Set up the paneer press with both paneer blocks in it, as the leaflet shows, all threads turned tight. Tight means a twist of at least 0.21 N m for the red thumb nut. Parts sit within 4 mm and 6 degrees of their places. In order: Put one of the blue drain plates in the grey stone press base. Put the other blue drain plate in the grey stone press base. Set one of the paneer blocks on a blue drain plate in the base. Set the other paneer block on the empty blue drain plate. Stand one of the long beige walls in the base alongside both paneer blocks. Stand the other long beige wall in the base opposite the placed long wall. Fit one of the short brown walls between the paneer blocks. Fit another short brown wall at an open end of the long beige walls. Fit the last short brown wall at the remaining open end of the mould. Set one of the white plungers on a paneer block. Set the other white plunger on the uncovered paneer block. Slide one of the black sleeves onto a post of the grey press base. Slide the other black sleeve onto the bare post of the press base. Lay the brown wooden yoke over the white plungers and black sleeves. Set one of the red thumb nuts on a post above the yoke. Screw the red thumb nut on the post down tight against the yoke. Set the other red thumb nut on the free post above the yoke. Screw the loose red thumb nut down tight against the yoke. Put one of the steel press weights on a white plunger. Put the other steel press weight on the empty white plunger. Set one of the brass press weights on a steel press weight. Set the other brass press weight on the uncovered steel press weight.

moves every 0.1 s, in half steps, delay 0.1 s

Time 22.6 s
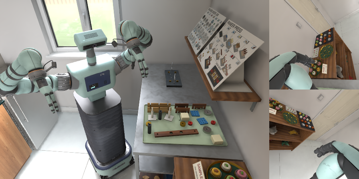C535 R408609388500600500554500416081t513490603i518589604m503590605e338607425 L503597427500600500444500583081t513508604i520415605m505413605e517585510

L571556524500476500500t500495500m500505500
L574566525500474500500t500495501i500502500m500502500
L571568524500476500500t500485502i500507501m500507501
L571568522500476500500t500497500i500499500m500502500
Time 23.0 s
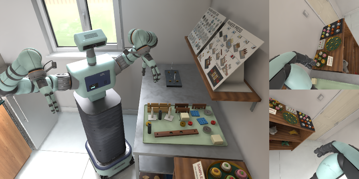C535 R408609388500600500554500416081t513490603i518589604m503590605e338607425 L517608431500600500432500574072t513503605i520419606m505417605e524589515

L571568522500478500500t500489501i500503501m500506500
L571570524500478500500t500506498i500497499m500499499
L571570524500478500500t500506499m500498500
L571568524500478500500
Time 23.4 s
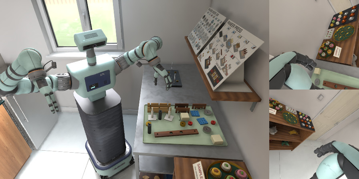C535 R408609388500600500554500416081t513490603i518589604m503590605e337607425 L533624435500600500420500560060t513494606i520422606m505422605e533595521

L571568524500478500500
L571570522500478500500
L571570522500478500500t500501500
L571570522500478500500
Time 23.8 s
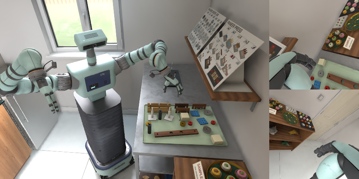C535 R408609388500600500554500416081t513490603i518589604m503590605e337607425 L549640440500600500411500546069t513501605i520419605m505419605e539603525

L572568521500476500500
L571568524499476498500
L571568522499478498500
L571568522500478500500
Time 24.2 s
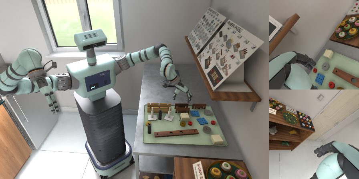C535 R408609388500600500554500416081t513490603i518589604m503590605e337607425 L565657444500600500404500529070t513502605i520419605m505419605e543610527

L569568522500478500500
L568570521499478498500
L570570520499478498500
L571568522499478498500
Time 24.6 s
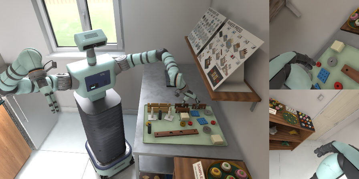C535 R408609388500600500554500416081t513490603i518589604m503590605e337607425 L581673448499600500401499512070t513502605i520419605m505419605e545619526

L571568522500478500500
L571570522500476500500
L566572521499476498500e493554455
L561572519499480498500e487558451
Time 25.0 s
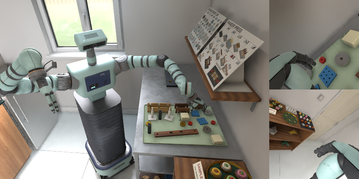C535 R408609388500600500554500416081t513490603i518589604m503590605e337607425 L597689453499600500400499494070t513502605i520419605m505419605e546629520

L552570514499484498500
L533562512499490498500
L516550506
L503526503
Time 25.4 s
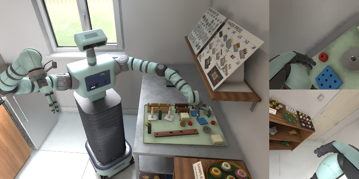C535 R409609388500600500554500416081t513490603i518589604m503590605e337607425 L609706456499600500402499482070t513502605i520419605m505419605e543642511

hold
hold
hold
hold
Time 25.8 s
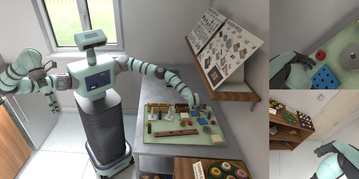C535 R408609388500600500554500416081t513490603i518589604m503590605e337607425 L610709456500600500402500482070t513502605i520419605m505419605e542645510

hold
L497494503
hold
L497494503
hold
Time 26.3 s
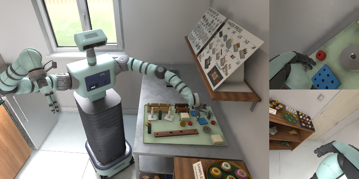C535 R408609388500600500554500416081t513490603i518589604m503590605e337607425 L610709456500600500402500482070t513502605i520419605m505419605e542645510

hold
L496510502
L496522502
L497518503
L497508503
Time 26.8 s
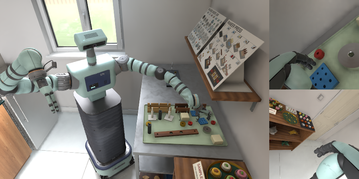C535 R408609388500600500554500416081t513490603i518589604m503590605e337607425 L610712456499600500402499482070t513502605i520419605m505419605e541647509

L497502503
hold
hold
hold
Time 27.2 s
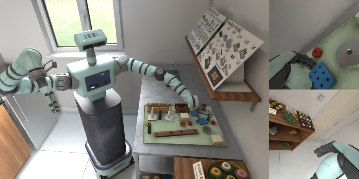C535 R408609388500600500554500416081t513490603i518589604m503590605e337607425 L610713456500600500402500482070t513502605i520419605m505419605e541648509

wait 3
L498498505t500495500i500506500m500505500
L498500505t500490500i500512500m500511500
Lt500489500i500512500m500512500
Lt500499500i500501500m500502500
L494500502t500496500i500501500m500502500
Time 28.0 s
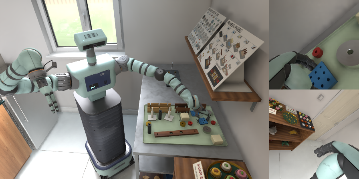C535 R408609388500600500554500416081t513490603i518589604m503590605e337607425 L610714457500600500402500482054t513494605i520429605m505426605e541648509

Lt500491500i500504500m500503500
Lt500489500m500505500
L496498502t501489499i499507500m500508499
L496486502i499508500
